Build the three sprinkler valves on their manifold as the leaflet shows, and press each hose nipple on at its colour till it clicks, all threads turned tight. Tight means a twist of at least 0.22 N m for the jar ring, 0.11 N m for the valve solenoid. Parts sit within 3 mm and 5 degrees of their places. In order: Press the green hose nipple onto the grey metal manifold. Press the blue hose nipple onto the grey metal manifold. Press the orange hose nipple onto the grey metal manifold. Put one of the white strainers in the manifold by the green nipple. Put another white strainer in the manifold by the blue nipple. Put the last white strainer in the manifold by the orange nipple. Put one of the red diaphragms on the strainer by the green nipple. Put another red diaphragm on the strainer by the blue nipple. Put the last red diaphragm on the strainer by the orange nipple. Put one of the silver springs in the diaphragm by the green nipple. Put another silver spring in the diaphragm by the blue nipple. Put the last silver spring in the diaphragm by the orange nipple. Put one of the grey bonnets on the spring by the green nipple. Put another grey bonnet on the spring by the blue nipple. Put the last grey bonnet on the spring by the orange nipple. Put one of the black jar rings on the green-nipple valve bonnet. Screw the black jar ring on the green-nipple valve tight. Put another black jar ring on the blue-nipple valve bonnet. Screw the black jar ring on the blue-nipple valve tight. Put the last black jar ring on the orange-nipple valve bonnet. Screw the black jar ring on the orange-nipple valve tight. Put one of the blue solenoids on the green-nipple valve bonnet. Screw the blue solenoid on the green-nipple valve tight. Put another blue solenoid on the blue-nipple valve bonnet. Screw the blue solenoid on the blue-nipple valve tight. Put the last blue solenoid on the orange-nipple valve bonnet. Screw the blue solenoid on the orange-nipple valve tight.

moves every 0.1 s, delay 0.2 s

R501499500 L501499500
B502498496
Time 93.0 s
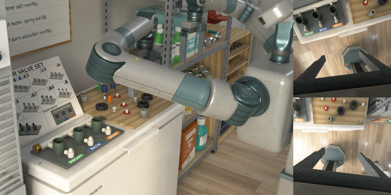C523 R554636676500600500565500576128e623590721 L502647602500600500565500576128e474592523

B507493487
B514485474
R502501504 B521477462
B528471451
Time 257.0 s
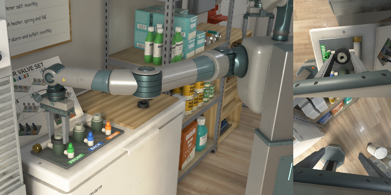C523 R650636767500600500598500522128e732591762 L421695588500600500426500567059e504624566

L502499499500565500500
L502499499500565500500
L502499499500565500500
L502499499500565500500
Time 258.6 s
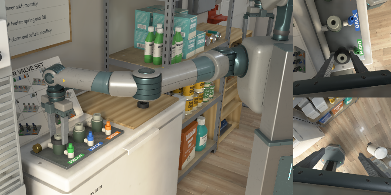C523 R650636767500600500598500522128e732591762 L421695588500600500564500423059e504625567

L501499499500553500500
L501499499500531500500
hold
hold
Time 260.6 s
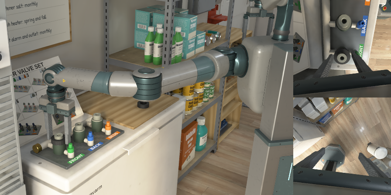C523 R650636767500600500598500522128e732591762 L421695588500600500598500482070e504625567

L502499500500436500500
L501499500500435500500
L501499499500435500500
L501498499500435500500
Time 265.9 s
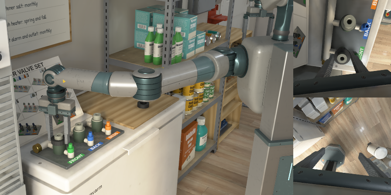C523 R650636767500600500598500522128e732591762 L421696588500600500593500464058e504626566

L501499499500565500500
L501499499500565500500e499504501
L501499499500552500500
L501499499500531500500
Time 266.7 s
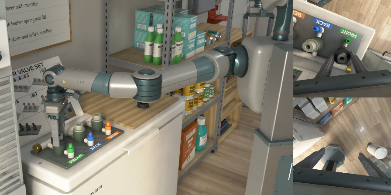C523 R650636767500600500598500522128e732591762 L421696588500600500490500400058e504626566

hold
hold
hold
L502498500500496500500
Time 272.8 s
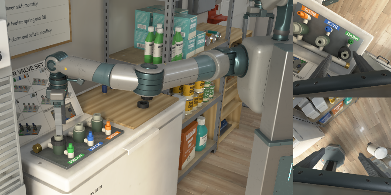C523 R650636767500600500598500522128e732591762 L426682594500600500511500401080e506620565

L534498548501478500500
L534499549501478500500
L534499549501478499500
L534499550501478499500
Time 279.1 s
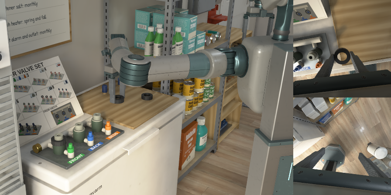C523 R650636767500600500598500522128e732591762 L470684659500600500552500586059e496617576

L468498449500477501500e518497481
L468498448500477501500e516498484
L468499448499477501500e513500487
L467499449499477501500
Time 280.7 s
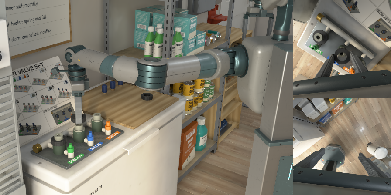C523 R650636767500600500598500522128e732591762 L437684612500600500481500598059e507615564

L502517499
L502514500
L501511499
L501509499
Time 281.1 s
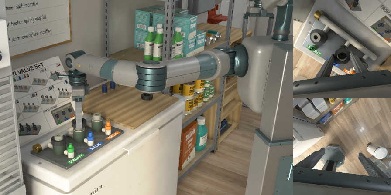C523 R650636767500600500598500522128e732591762 L437691612500600500481500598059e507618564

L501508499
hold
hold
hold
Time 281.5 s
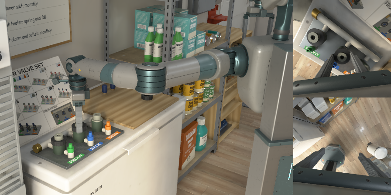C523 R650636767500600500598500522128e732591762 L437694612500600500481500598059e507619564

hold
L501502499500520500500
L501502499500541500500
L501502499500556500500e501505499
L501502499500559500500
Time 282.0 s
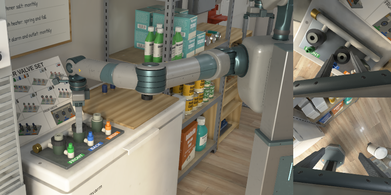C523 R650636767500600500598500522128e732591762 L437694612500600500495500600059e507619564

L501502499500560500500
L501502499500560500500e498505501
L501502499500560500500
L501502499500560500500
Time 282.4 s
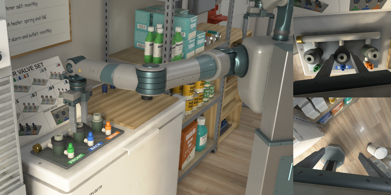C523 R650636767500600500598500522128e732591762 L437694612500600500563500577059e507620564

L501502499500560500500e500503500
L501502499500560500500
L501502499500560500500
L501502499500560500500e498505501
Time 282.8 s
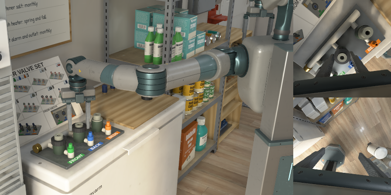C523 R650636767500600500598500522128e732591762 L437694612500600500599500513059e507621563

L501502499500561500500
L501502499500561500500
L501502499500560500500e499503501
L501502499500560500500
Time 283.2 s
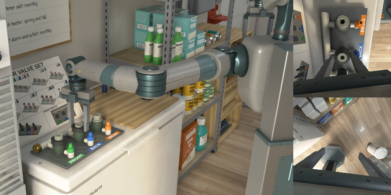C523 R650636767500600500598500522128e732590763 L437694612500600500581500441059e507622563

L501502499500560500500
L501502499500560500500e500503500
L501502499500560501500
L501502499500557501500
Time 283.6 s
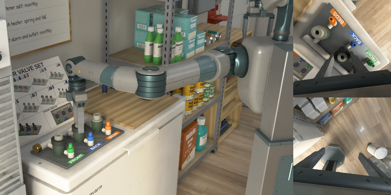C523 R650636767500600500598500522128e732591762 L437694612500600500519500402059e507623564

L501502499500539500500
L502502499500519500500
hold
hold
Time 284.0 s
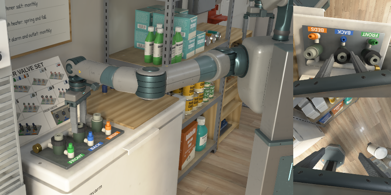C523 R650636767500600500598500522128e732591762 L437695612500600500460500408059e507623563

hold
L501500499500501500511
L501499499500497500500
L501499499500477500500e500502500
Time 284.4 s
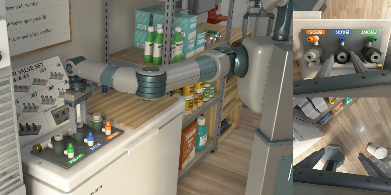C523 R650636767500600500598500522128e732591762 L437695612500600500457500409061e507623563

L502498499500456500500
L502498500500441500500e500501500
L502498500500437500500
L501498500500435500500
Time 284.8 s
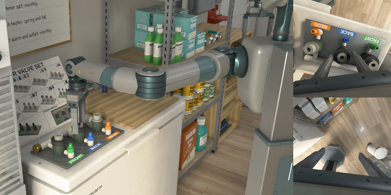C523 R650636767500600500598500522128e732591762 L437695612500600500501500400070e507623563

L501499499500435500500e499498501
L501499499500435500500
L501499499500436500500
L501499499500436500500e499499501
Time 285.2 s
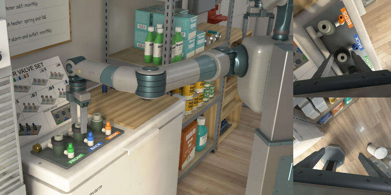C523 R650636767500600500598500522128e732591762 L437695612500600500574500433070e507622563

L501499499500435500500
L501499499500435500500
L501499499500435500500e499499501
L501498500500436500500
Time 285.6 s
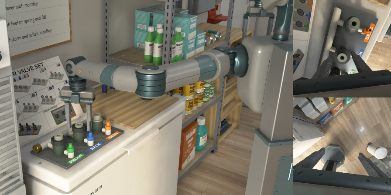C523 R650636767500600500598500522128e732591762 L437695612500600500600500508070e507621563

L501498500500436500500
L501499499500436500500
L502499499500435500500e499498501
L502499499501435500500
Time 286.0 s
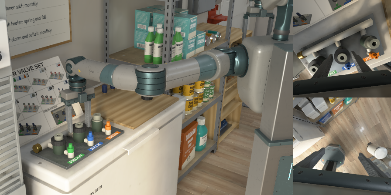C523 R650636767500600500598500522128e732591762 L437694612500600500562500578070e507620564

L501499500501435500500
L501499499500435500500e498497502
L501499500500436500500
L501499500500436500500
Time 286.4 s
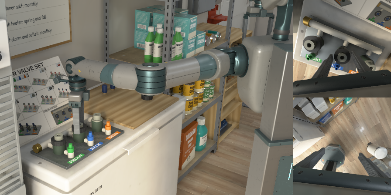C523 R650636767500600500598500522128e732591762 L437695612500600500484500599070e507619564

L501498499500436500500e499498501
L501498499500435500500
L501499499500435500500
L502499499500435500500
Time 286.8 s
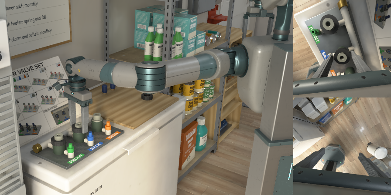C523 R650636767500600500598500522128e732591762 L437694612500600500417500556070e507618564

L502499500500435501500e499497501
L501498500500436501500
L501499499500439501500
L501499499500458500500
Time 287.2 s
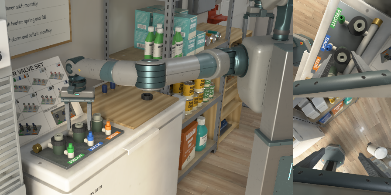C523 R650636767500600500598500522128e732591762 L437694612500600500403500478070e507616564

hold
hold
hold
hold
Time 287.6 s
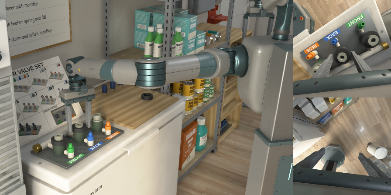C523 R650636767500600500598500522128e732591762 L437695612500600500417500444070e507614565

L501499499501500500486
hold
hold
L501499499500500500500
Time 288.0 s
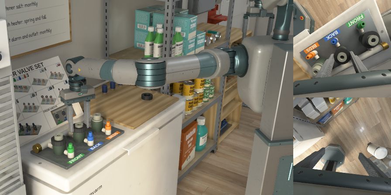C523 R650636767500600500598500522128e732591762 L437695612500600500417500444058e507614564

L501499499500512500500
L501499499500534500500e501505499
L501499499500553500500
L501499499500562500500
L501499499500564500500e500508499
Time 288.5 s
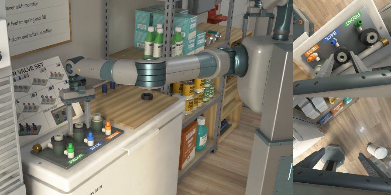C523 R650636767500600500598500522128e732591762 L437695612500600500409500458059e507615564

L501499499500565500500
L501499499500565500500
L501499499500565500500
L501499499500564500500e501505499
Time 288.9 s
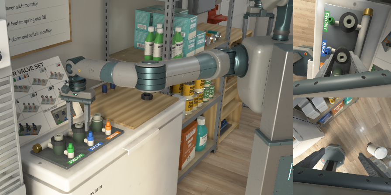C523 R650636767500600500598500522128e732591762 L437695612500600500411500545059e507617564

L501499499500564500500
L501499499500565500500
L501499499500565500500e501505499
L501499499500565500500
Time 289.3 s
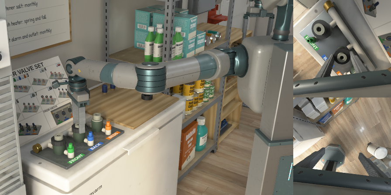C523 R650636767500600500598500522128e732591762 L437695612500600500472500596059e507619564

L501499499500564500500
L501499499500565500500e500503500
L501499499500565500500
L501499499500565500500
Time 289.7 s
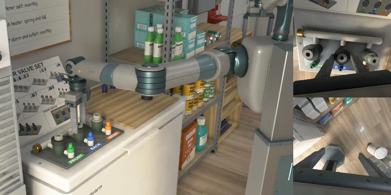C523 R650636767500600500598500522128e732591762 L437695612500600500551500586059e507620564

L501499499500564500500e501505499
L501499499500564500500
L501499499500565500500
L501499499500565500500e500504500
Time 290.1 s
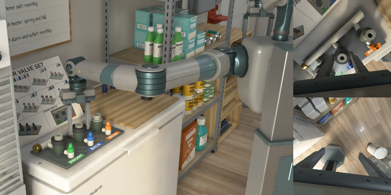C523 R650636767500600500598500522128e732591762 L437695612500600500595500531059e507621564

L501499499500565500500
L501499499500564500500
L501499499500564500500e500503500
L501499499500565500500
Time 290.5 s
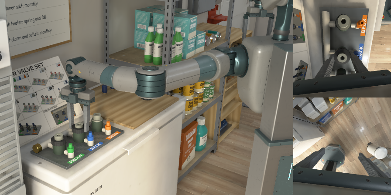C523 R650636767500600500598500522128e732591762 L437695612500600500582500443059e507622563

L501499499500565500500
L501499499500565500500e500503500
L501499499500565500500
L501499499500552500500
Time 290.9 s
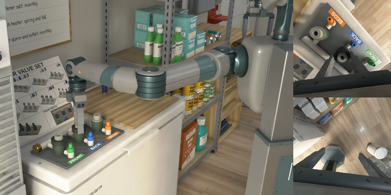C523 R650636767500600500598500522128e732591762 L437695612500600500524500403059e507623563

L501499499500530500500
L501499499500512500500
hold
hold
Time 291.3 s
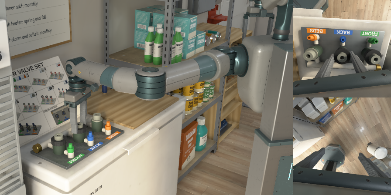C523 R650636767500600500598500522128e732590762 L437695612500600500460500408059e507623563

hold
L501499499500499500512
hold
L501499499500500500500
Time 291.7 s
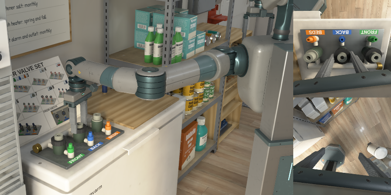C523 R650636767500600500598500522128e732591762 L437695612500600500457500410059e507623563

hold
L502498500500488500500
L502498500500466500500e499501501
L501498500500447500500
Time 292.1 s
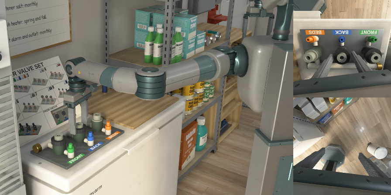C523 R650636767500600500598500522128e732591762 L437695612500600500461500408071e507623563

L501499499500438500500
L501499499500436500500e500500500
L501499499500435500500
L501499500500435500500
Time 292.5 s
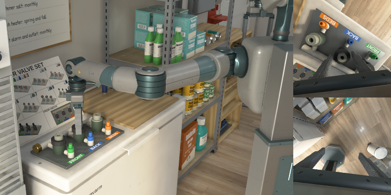C523 R650636767500600500598500522128e732591762 L437695612500600500521500402071e507623563

L501499500500435500500e499499501
L501499500500436500500
L501498499500436500500
L501498499500435500500e499498501
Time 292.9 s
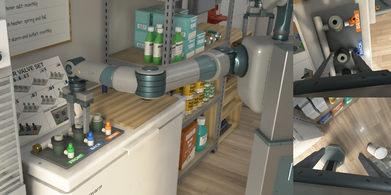C523 R650636767500600500598500522128e732591762 L437695612500600500591500458071e507622563

L502499499500435500500
L502499499500435500500
L501499499500435500500e499498501
L501499499500435500500
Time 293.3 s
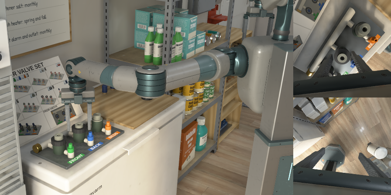C523 R650636767500600500598500522128e732591762 L437695612500600500596500529071e507621563

L501499500500436500500
L501498500500436500500e499499501
L501498500500436500500
L501499499500435500500
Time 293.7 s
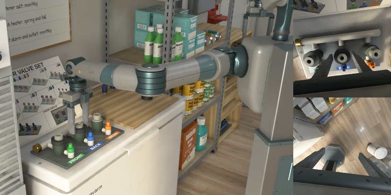C523 R650636767500600500598500522128e732591762 L437695612500600500544500590071e507620563

L501499499500435500500
L502499499501435500500e499497501
L501499499501435500500
L501499499500435500500e499499501
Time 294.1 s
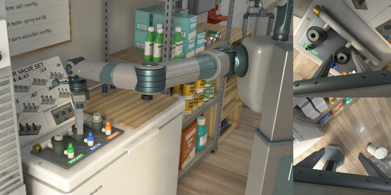C523 R650636767500600500598500522128e732591762 L437695612500600500455500589071e507618564

L501498499500436500500
L501499500500436500500
L502499500500435500500e500495501
L502499500500435500500
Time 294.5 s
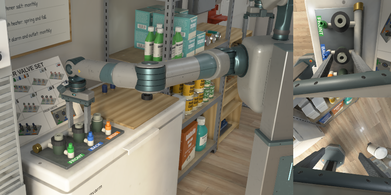C523 R650636767500600500598500522128e732591762 L437695612500600500407500538071e507618564

L501498499500435501500e499498501
L501498499500448501500
L501499499500470501500
L501499499
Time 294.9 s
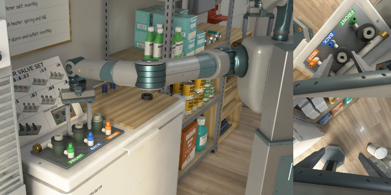C523 R650636767500600500598500522128e732591762 L437695612500600500409500458071e507616564

L501499499500497500500
hold
hold
hold
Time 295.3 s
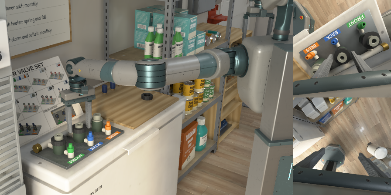C523 R650636767500600500598500522128e732591762 L437695612500600500418500443071e507615564

L501498500500501500485
hold
hold
hold
L501499500501512500500
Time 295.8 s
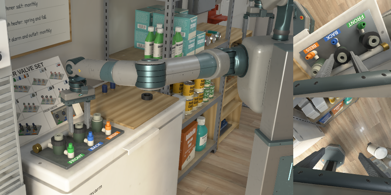C523 R650636767500600500598500522128e732591762 L437695612500600500418500443059e507615564

L501499500501534500500
L501499500500553500500
L501499500500562500500e499507500
L501499500500564500500
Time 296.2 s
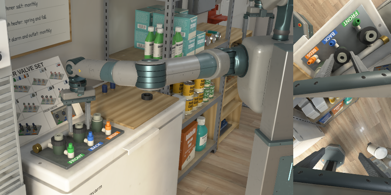C523 R650636767500600500598500522128e732591762 L437695612500600500403500475059e507616564

L501499500500565500500
L501499500500565500500e498506501
L502499500500565500500
L502499500500565500500
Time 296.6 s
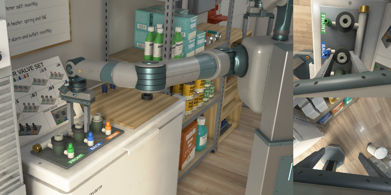C523 R650636767500600500598500522128e732591762 L437695612500600500416500554059e507618564

L502499500500565500500e498505501
L502499499500565500500
L502499499500565500500
L502499499500565500500e498506501
